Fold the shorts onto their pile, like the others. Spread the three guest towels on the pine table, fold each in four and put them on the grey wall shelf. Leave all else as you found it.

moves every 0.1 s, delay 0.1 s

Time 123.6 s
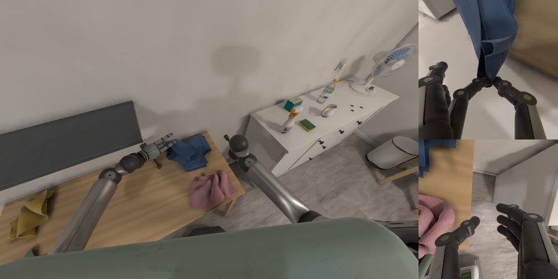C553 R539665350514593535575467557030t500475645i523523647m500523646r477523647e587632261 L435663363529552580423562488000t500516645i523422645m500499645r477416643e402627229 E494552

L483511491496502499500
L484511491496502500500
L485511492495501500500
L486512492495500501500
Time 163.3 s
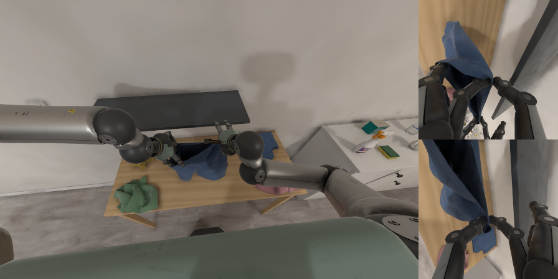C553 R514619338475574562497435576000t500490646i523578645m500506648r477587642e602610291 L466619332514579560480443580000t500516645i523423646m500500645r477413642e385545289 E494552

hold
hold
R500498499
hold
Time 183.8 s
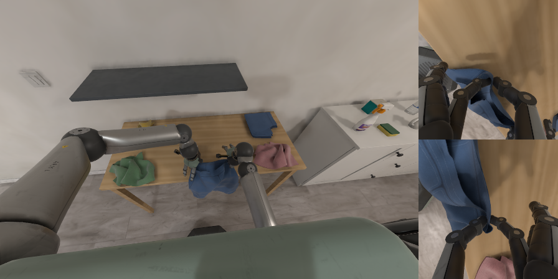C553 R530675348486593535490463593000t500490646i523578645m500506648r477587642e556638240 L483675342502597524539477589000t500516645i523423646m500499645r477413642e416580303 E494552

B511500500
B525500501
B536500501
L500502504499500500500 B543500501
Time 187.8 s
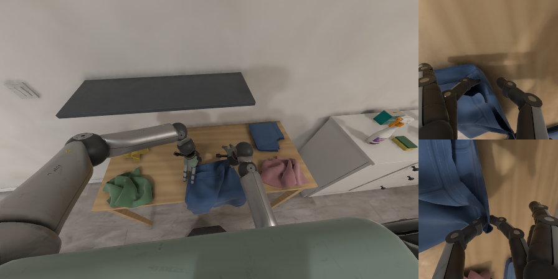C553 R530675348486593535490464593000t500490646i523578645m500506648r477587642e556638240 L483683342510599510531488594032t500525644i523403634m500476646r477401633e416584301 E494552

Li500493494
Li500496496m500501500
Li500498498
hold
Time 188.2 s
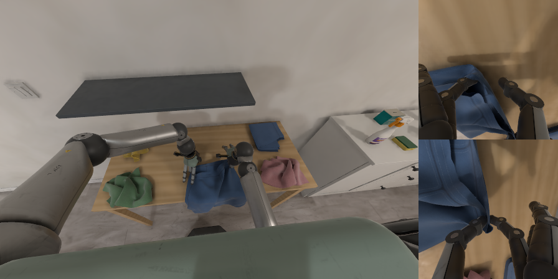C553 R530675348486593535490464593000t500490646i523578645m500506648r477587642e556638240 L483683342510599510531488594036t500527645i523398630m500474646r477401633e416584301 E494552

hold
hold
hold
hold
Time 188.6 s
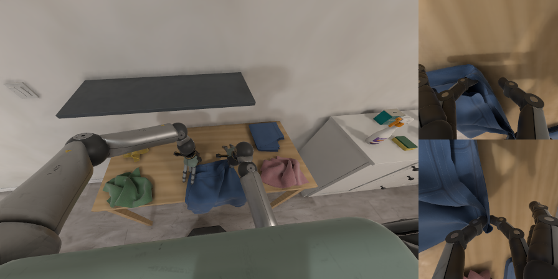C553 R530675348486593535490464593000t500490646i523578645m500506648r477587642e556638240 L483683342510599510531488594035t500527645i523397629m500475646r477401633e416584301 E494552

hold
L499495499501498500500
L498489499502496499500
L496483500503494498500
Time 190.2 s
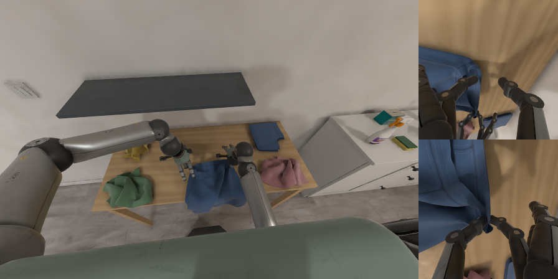C553 R530675348486593535490464593000t500490646i523578645m500506648r477587642e556638240 L473662341511594532477471593035t500527645i523397629m500474646r477401633e397580293 E494552

L490493496502486496500
L491494495502487496500
L490495495502486496500
L490495494502486496500
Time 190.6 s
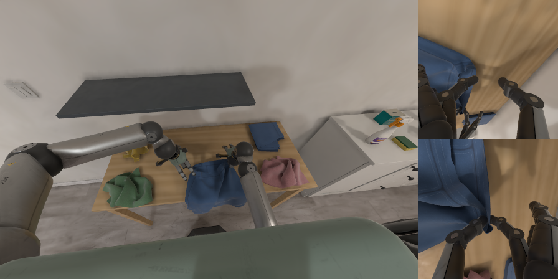C553 R530675348486593535490464593000t500490646i523578645m500506648r477587642e556638240 L468659340510592537456471585035t500527645i523397629m500474646r477401633e392580289 E494552

L490495494502486496500
L489496494502486495500
L489496493502486495500
L489496492502486496500
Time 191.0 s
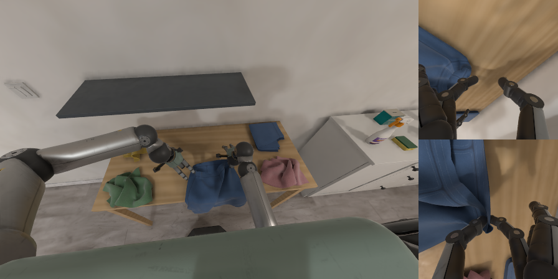C553 R530675348486593535490464593000t500490646i523578645m500506648r477587642e556638240 L464658338508591541439472574035t500527645i523397629m500474646r477401633e388581285 E494552

L489497493502486496500
L491498493502488496500
L492499493501490497500
L494499494501492498500
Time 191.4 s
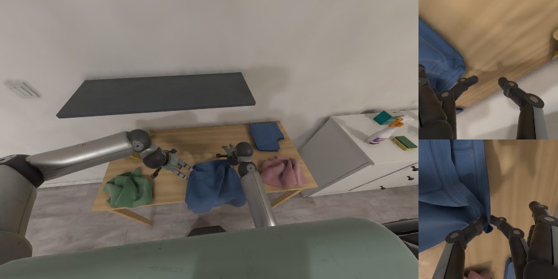C553 R530675348486593535490464593000t500490646i523578645m500506648r477587642e556638240 L458657335505589546421475557035t500527645i523397629m500474646r477401633e384582281 E494552

L496499496501494499500
hold
hold
L500499499500500500500
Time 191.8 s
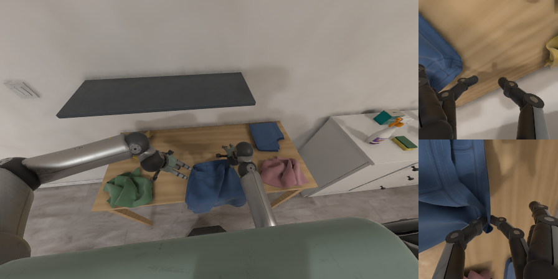C553 R530675348486593535490464593000t500490646i523578645m500506648r477587642e556638240 L456657334503588547416476549035t500527645i523397629m500474646r477401633e384582280 E494552

hold
L501500499t500502500m500497500
L503501498500499499500t500506500m500494500e501498502
L506503498500497498500t500509500m500491500
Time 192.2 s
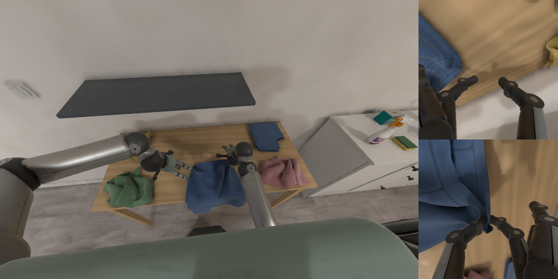C553 R530675348486593535490464593000t500490646i523578645m500506648r477587642e556638240 L456657334503588547416477549037t500528645i523397629m500473646r477401633e384582279 E494552

L510505498500495497500t500511500m500490500
L513508497500493496500
L515510496500492495500
L517512495500491494500
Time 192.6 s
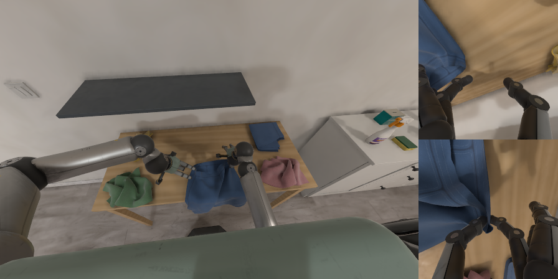C553 R530675348486593535490464593000t500490646i523578645m500506648r477587642e556638240 L461660333503588547411481541057t500538645i523397629m500464646r477401633e386584281 E494552

L517512495500491493500
L517512495500491493500
L517511495501491494500
L518511495500491494500
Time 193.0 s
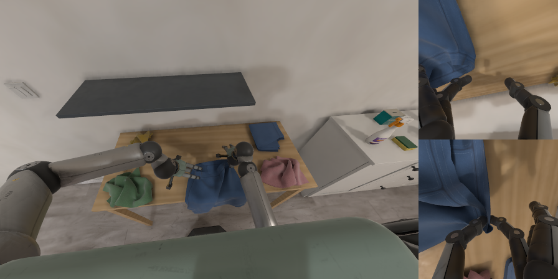C553 R530675348486593535490464593000t500490646i523578645m500506648r477587642e556638240 L468666331506588548405491528059t500539645i523397629m500463646r477401633e390590281 E494552

L518512495500491494500
L517511496501491494500
L516510495500491494500
L513508496500493495500
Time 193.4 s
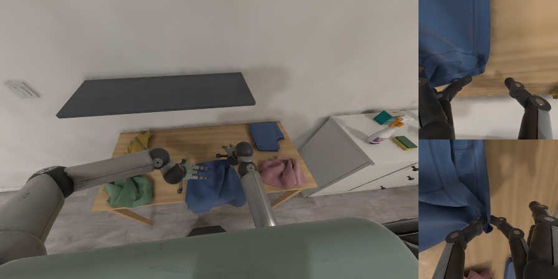C553 R530675348486593535490464593000t500490646i523578645m500506648r477587642e556638240 L474671330506587549401498516059t500539645i523397629m500463646r477401633e395596281 E494552

L510507497500495496500
L507504497500496498500
L504502498
hold
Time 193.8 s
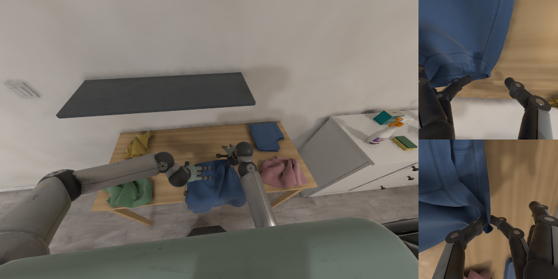C553 R530675348486593535490464593000t500490646i523578645m500506648r477587642e556638240 L479674329507587549400504507059t500539645i523397629m500463646r477401633e398600280 E494552

hold
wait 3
L501498500
hold
hold
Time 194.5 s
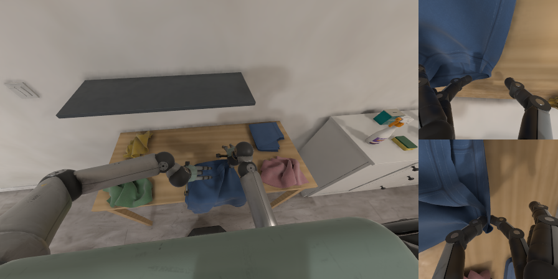C553 R530675348486593535490464593000t500490646i523578645m500506648r477587642e556638240 L479674329507587549400504507059t500539645i523397629m500463646r477401633e398601280 E494552

hold
Le498504495
L501499499501500499500e498516483
Le500526472
Le503529469
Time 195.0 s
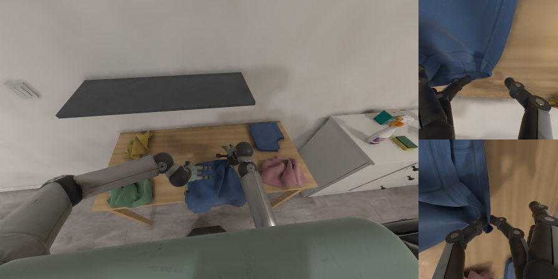C553 R530675348486593535490464593000t500490646i523578645m500506648r477587642e555638240 L479674329507587549400505507059t500539645i523397629m500463646r477401633e398604277 E494552

Le506527470
L501499500e508525470
Le509522471
Le510521471
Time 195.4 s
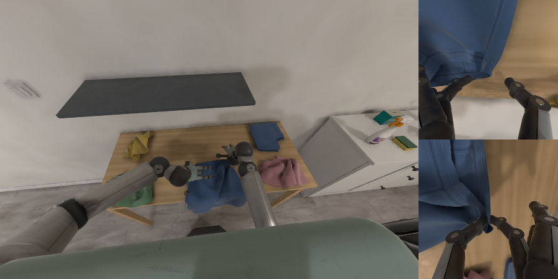C553 R530675348486593535490464593000t500490646i523578645m500506648r477587642e556638240 L479674329508587549400505507059t500539645i523397629m500463646r477401633e400616264 E494552

Le510519472
L501498499e510516474
Le510514476
Le510512478
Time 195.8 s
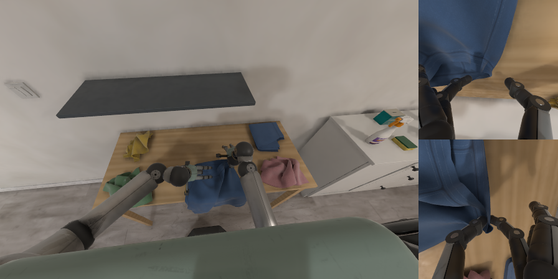C553 R530675348486593535490464593000t500490646i523578645m500506648r477587642e556638240 L479674329508587549400505507059t500539645i523397629m500463646r477401633e406625251 E494552

Le509510479
L501498500e509508481
Le508507483
Le506505487
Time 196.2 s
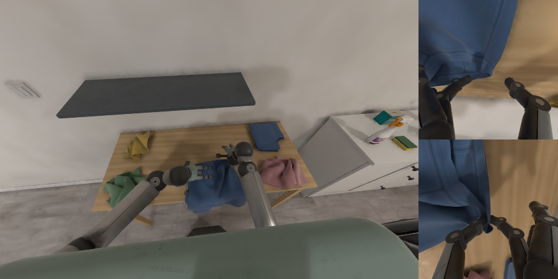C553 R530675348486593535490464593000t500490646i523578645m500506648r477587642e556638241 L479674329507587549400505507059t500539645i523397629m500463646r477401633e411630241 E494552

hold
hold
hold
hold
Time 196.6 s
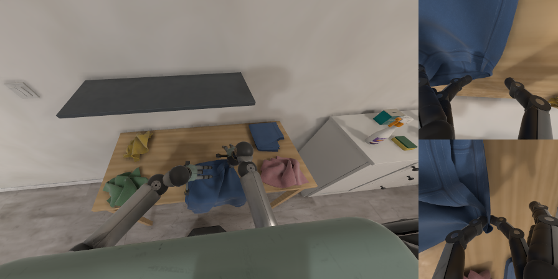C553 R530675348486593535490464593000t500490646i523578645m500506648r477587642e555638241 L479674329507587549400505507059t500539645i523397629m500463646r477401633e413632238 E494552

hold
hold
L501501499499500500500
L502504499498499501500
L504506499496498501500
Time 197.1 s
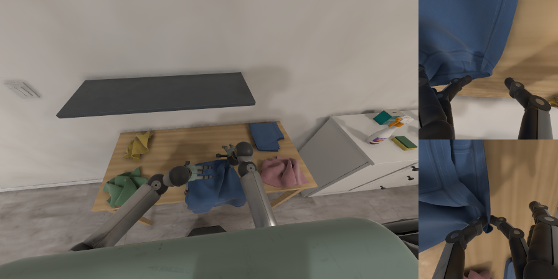C553 R530675348486593535490464593000t500490646i523578645m500506648r477587642e556638241 L479674329507587549400505507059t500539645i523397629m500463646r477401633e413632237 E494552

L505508500494498501500
L506510499493498502500
L506512499492497502500
L506512500491497502500
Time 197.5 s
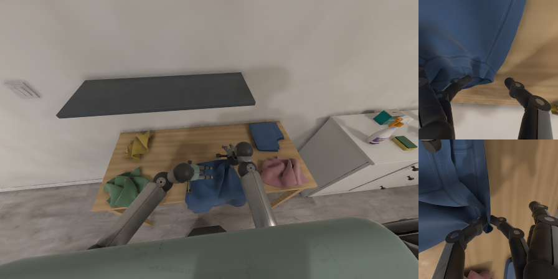C553 R530675348486593535490464593000t500490646i523578645m500506648r477587642e556638241 L481678329504591541400503503059t500539645i523397629m500463646r477401633e423635237 E494552

L506512499492497502500
L506511499493497502500
L505509500494498501500
L504506499495499501500
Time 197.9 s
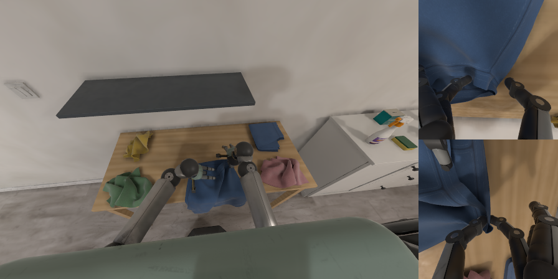C553 R530675348486593535490464593000t500490646i523578645m500506648r477587642e555638240 L484684329501595530400501499059t500539645i523397629m500463646r477401633e434637239 E494552

L502504499496499501500
L501502499
hold
hold
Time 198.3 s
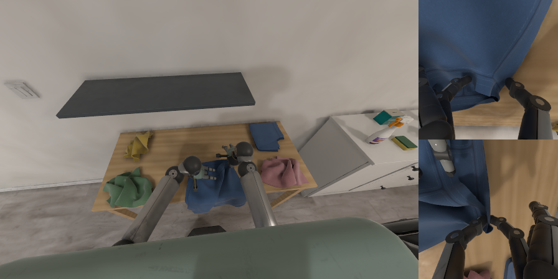C553 R530675348486593535490464593000t500490646i523578645m500506648r477587642e555638240 L485686328499597524400500497059t500539645i523397629m500463646r477401633e439637240 E494552

hold
Lt500498500m500502500
Lt500495500m500505500
hold
Lt500495500m500505500
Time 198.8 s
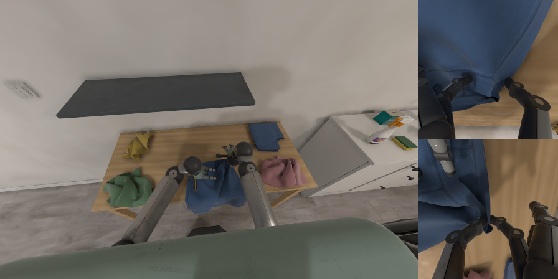C553 R530675348486593535490464593000t500490646i523578645m500506648r477587642e555638240 L485686328499597524400500497055t500537645i523397629m500465646r477401633e439637240 E494552

Lt500495500m500505500
Lt500495500m500505500
Lm500505500
Lt500495500m500505500
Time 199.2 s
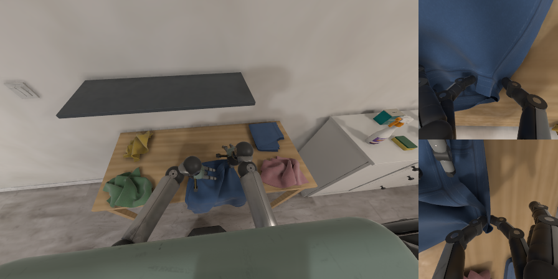C553 R530675348486593535490464593000t500490646i523578645m500506648r477587642e555638240 L485686328499597524400500497046t500533645i523397629m500470646r477401633e439637240 E494552

Lt500495500m500505500
Lm500505500
Lt500495500m500505500
Lt500495500m500505500
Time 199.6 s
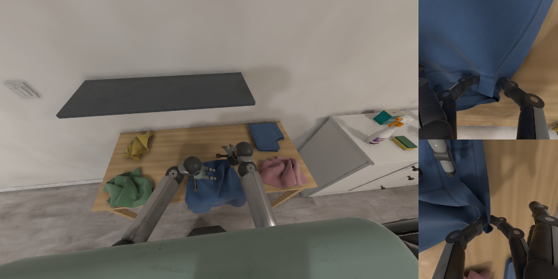C553 R530675348486593535490464593000t500490646i523578645m500506648r477587642e555638240 L485686328499597524400500497034t500528645i523397629m500476646r477401633e439637240 E494552

Lm500505500
Lt500496500m500505500
Lt500496500m500505500
Lt500496500m500505500
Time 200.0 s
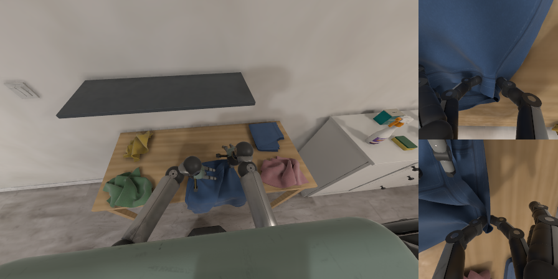C553 R530675348486593535490464593000t500490646i523578645m500506648r477587642e555638240 L485686328499597524400500497024t500523645i523397629m500481647r477401633e439637240 E494552

Lt500496500m500505500
Lt500496500m500505500
Lt500496500m500505500
Lt500496500m500505500
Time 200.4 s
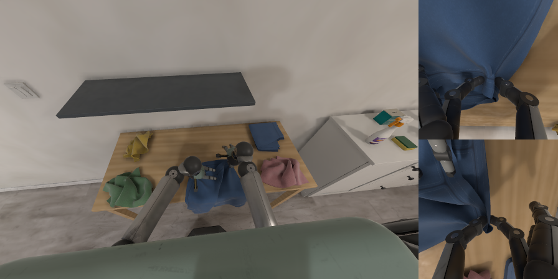C553 R530675348486593535490464593000t500490646i523578645m500506648r477587642e555638240 L485686328499597524400500497015t500519645i523397629m500486647r477401633e439637240 E494552

Lt500496500m500505500
Lt500496500m500506500
Lt500496500m500506500
Lt500495500m500506499
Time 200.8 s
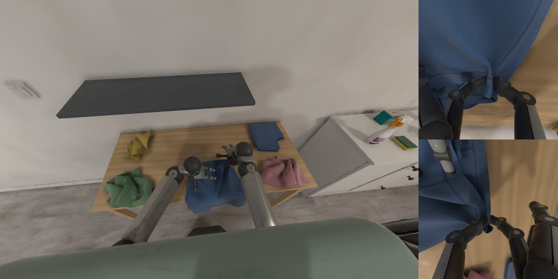C553 R530675348486593535490464593000t500490646i523578645m500506648r477587642e555638240 L485686328499597524400500497005t500515645i523397629m500492647r477401633e439637240 E494552

Lm500506499
Lt500495500m500506499
Lt500494500
Lm500504499
Lt500489495i500503502m500518491r500497498
Lt500479489i500506505m500532480r500501500
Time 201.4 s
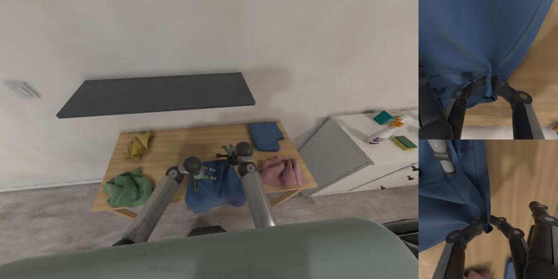C553 R530675348486593535490464593000t500490646i523578645m500506648r477587642e555638240 L485686328499597524400500497001t500512646i523397629m500493649r477401633e439637240 E494552

Lt500472483i500506505m500542469r500504503
Li500506505r500506505
Li500506505r500506505
Li500507505m500541471r500507505
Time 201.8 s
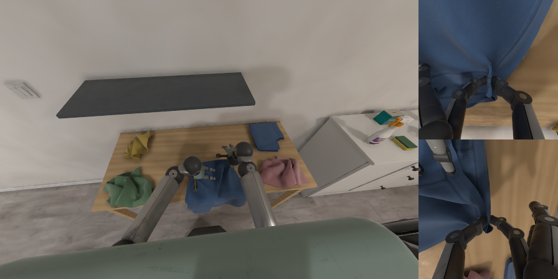C553 R530675348486593535490464593000t500490646i523578645m500506648r477587642e555638240 L485686328499597524400500497000t500511646i523403634m500494648r477404635e439637240 E494552

Li500507504
Li500507504r500504503
Li500507504r500505503
Li500507504
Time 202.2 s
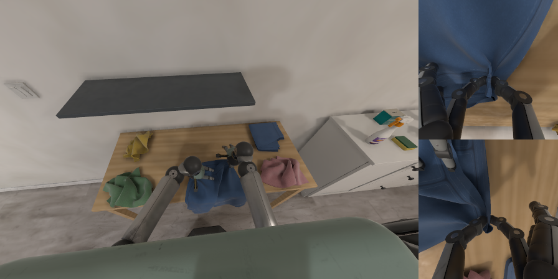C553 R530675348486593535490464593000t500490646i523578645m500506648r477587642e555638240 L485686328499597524400500497000t500511646i523412639m500494648r477410639e439637240 E494552

Li500507504r500501501
Li500507503r500502501
hold
Lr500501500e502499506
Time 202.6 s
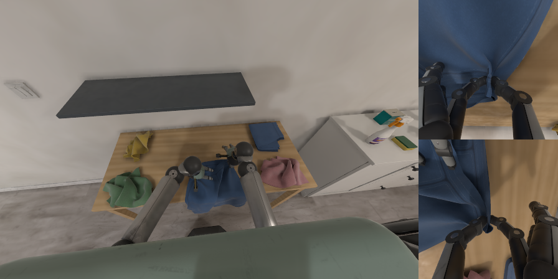C553 R530675348486593535490464593000t500490646i523578645m500506648r477587642e555638240 L485686328499597524400500497000t500511646i523419644m500494648r477413641e439637240 E494552

Lr500501500
Lr500502501e503499510
L500500499r500504502e504498512
Lr500504502e504498512
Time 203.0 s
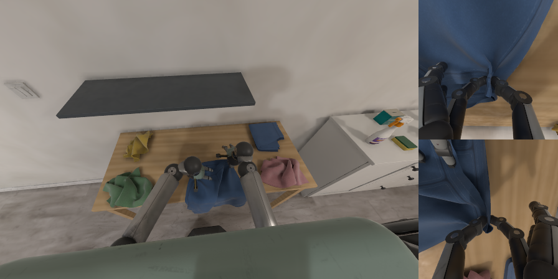C553 R530675348486593535490464593000t500490646i523578645m500506648r477587642e555638240 L485686328499597524400500497000t500511646i523422645m500494648r477416643e439637243 E494552

Le504498512
Lr500502501e503497513
Lr500502501e502496514
L499498499e502497511
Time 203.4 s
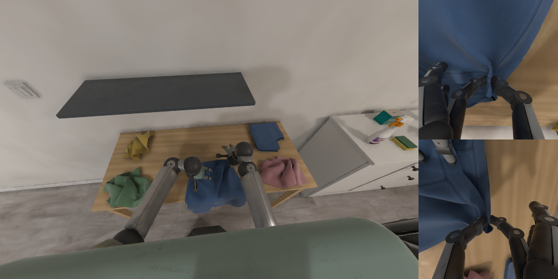C553 R530675348486593535490464593000t500490646i523578645m500506648r477587642e555638240 L485686328499597524400500497000t500511646i523422645m500494648r477420644e440636248 E494552

L499496500501499499500e502499505
L499493500501499497500e502501500
L498489500502499496500e504502495
L497487500503499495500e502502493
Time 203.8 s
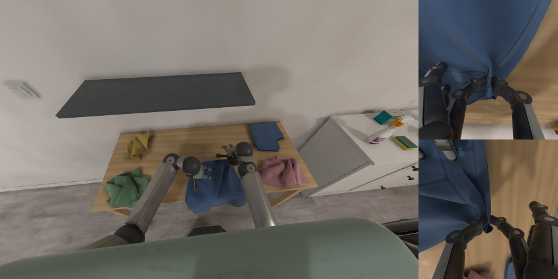C553 R530675348486593535490464593000t500490646i523578645m500506648r477587642e555638240 L485685329500597525400501497000t500511646i523422645m500494648r477421645e440635250 E494552

L495486501503499494500e499502493
L494486502504499494500e494501494
L495488502504499494500e487500495
L494491503503499493500
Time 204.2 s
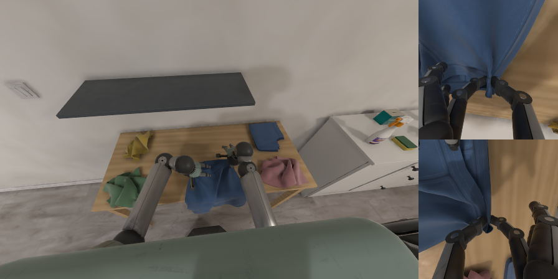C553 R530675348486593535490464593000t500490646i523578645m500506648r477587642e555638240 L483679330509595531401511495000t500511646i523422645m500494648r477421645e440636246 E494552

L493492504503499492500
L492494505502499492500
L491495506502500492500
L491495507502500491500
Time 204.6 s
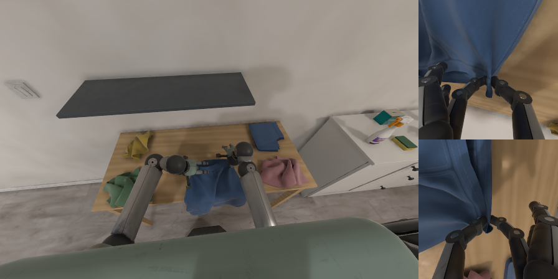C553 R530675348486593535490464593000t500490646i523578645m500506648r477587642e555638240 L480676332519592535403522494000t500511646i523422645m500494648r477421645e433636244 E494552

L489495508502499491500
L489497509501499492500
L490498508501499493500
L491498507501499493500
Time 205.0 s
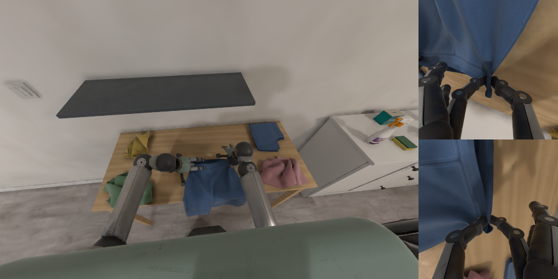C553 R530675348486593535490464593000t500490646i523578645m500506648r477587642e556638240 L476674336530588537406535494000t500511646i523422645m500494648r477421645e427635243 E494552

L493499505501500495500
L495499504501500497500
L497499501m500542470
hold
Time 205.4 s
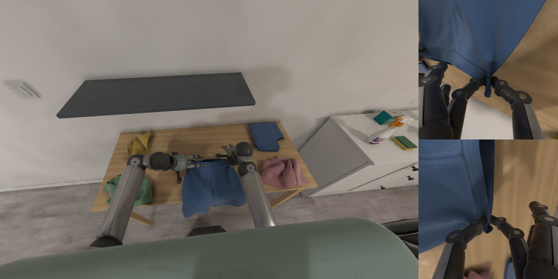C553 R529675348486593535490464593000t500490646i523578645m500506648r477587642e555638240 L474674338536585538409542494000t500511645i523422645m500494648r477421645e425635242 E494552

hold
hold
hold
hold
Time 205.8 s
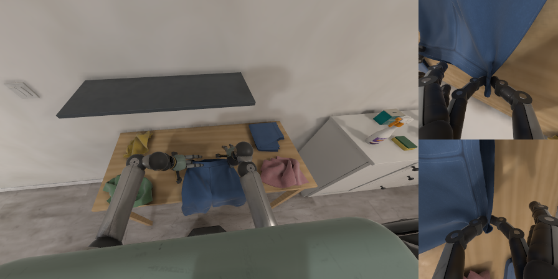C553 R529675348486593535490464593000t500490646i523578645m500506648r477587642e555638240 L473674338537584539410542494000t500511645i523422645m500494648r477421645e425635242 E494552

hold
hold
hold
hold
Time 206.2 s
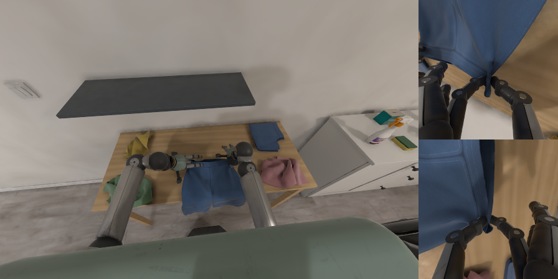C553 R529675348486593535490464593000t500490646i523578645m500506648r477587642e555638240 L473674338537584539410542494000t500511645i523422645m500494648r477421645e425635242 E494552

hold
hold
hold
hold
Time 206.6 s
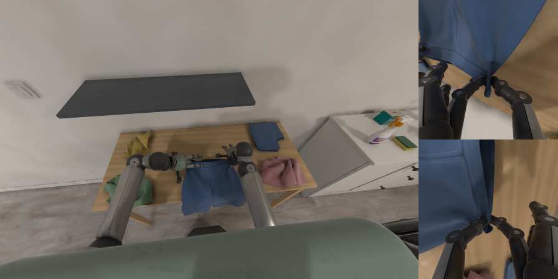C553 R529675348486593535490464593000t500490646i523578645m500506648r477587642e555638240 L473674338537584539410542494000t500511645i523422645m500494648r477421645e425635242 E494552

hold
hold
hold
hold
hold
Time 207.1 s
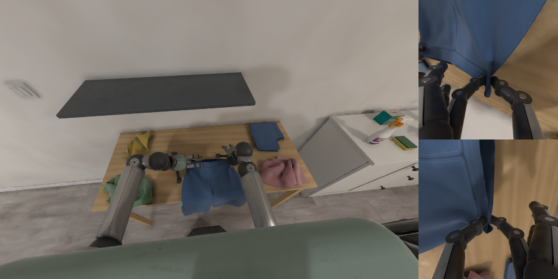C553 R529675348485593535490464593000t500490646i523578645m500506648r477587642e555638240 L473674338537584539410542494000t500511645i523422645m500494648r477421645e425635242 E494552

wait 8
R501499502 L499499503
R501500506 L499499507500499501500
R500500511 L498499511501499502500
R500501514501500499500 L498500514502499502500
